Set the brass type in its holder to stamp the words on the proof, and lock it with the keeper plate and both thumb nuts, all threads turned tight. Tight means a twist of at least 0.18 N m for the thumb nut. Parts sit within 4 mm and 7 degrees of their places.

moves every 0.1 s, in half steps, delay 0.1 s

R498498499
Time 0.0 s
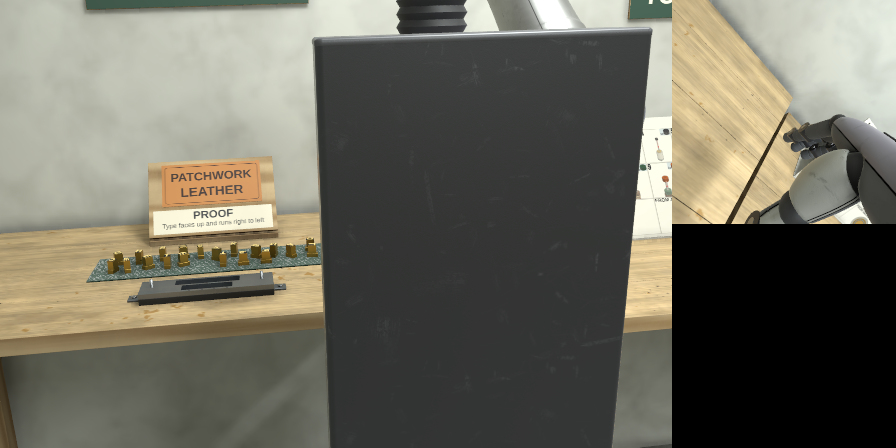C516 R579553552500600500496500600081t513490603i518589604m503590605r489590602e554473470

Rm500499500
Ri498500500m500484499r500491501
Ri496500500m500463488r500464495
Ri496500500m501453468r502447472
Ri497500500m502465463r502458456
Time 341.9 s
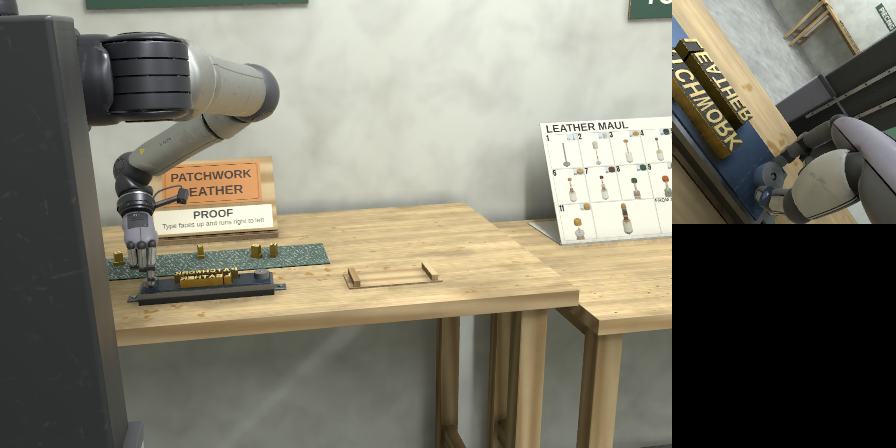C516 R421599521501600493516493402011t512523604i513555606m506537553r491535547e469522520

R503500500500640500500t505515496m500501500r500501500
R501500498500640500500
R501500498500638500500
R501500498500638500500e597490419
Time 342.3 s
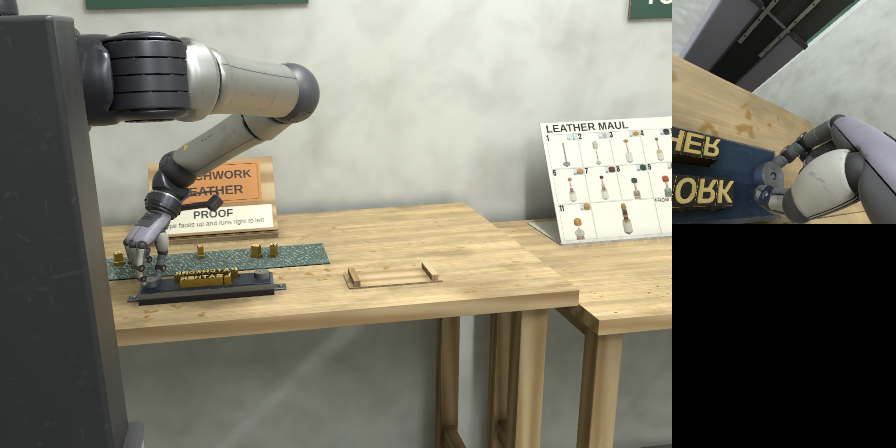C516 R421599521496600494443493418011t513523604i513555606m506538553r491536547e485521512

R503500497500636500500
R503500497500620500500
R500498497502598501500
R498498496502562501500
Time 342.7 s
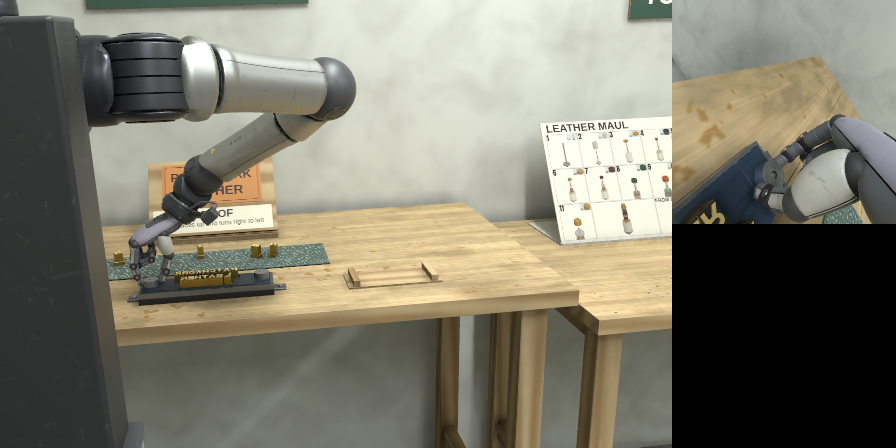C516 R421599522494600498403494476011t514524604i513556606m506538553r491536547e499519500

hold
R498500496502512501500
hold
Rt501513496i502483495
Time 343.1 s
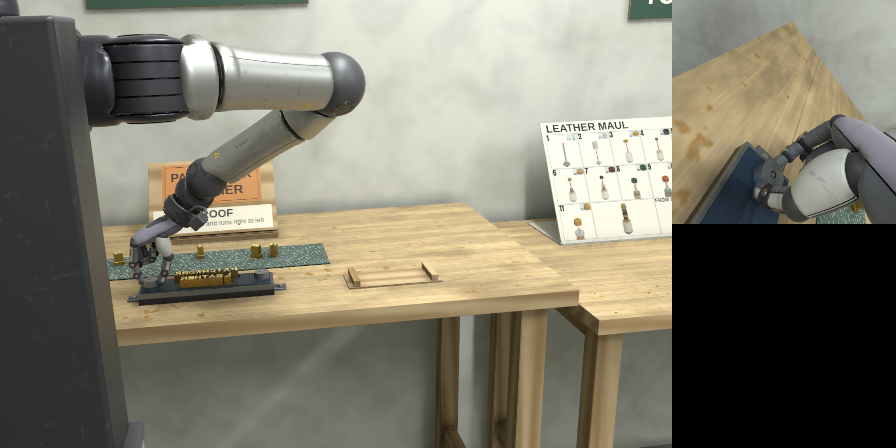C516 R421599522493600500400493496011t515524604i513556606m506538553r491536547e502517497

hold
R500498497500494500500t501507498i501491498
R500498497500482500500t501500500i501500500
R500500500500454500500t501499500i501502500
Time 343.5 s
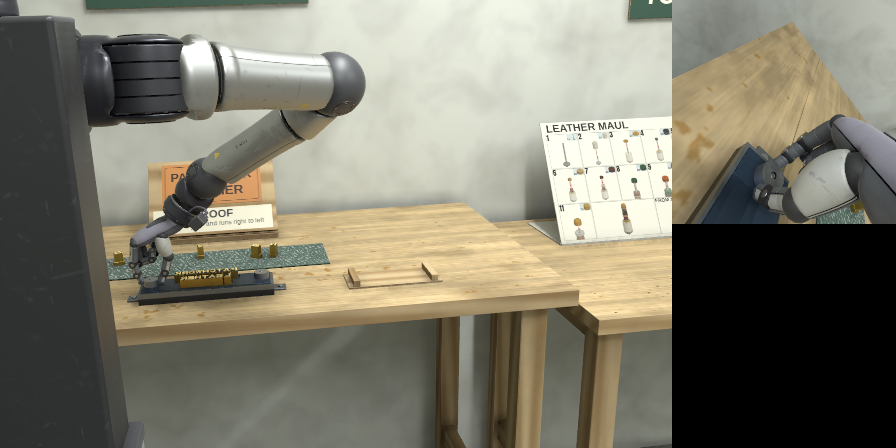C516 R421599522493600500400493495012t514523604i512556606m506538553r491536547e502517496

R498498499500416500500t501498500i501503500
R497496500500384500500t500496500i500503500
R496494502500364500500e422522573
R496496502499356502500m500500501r500500501
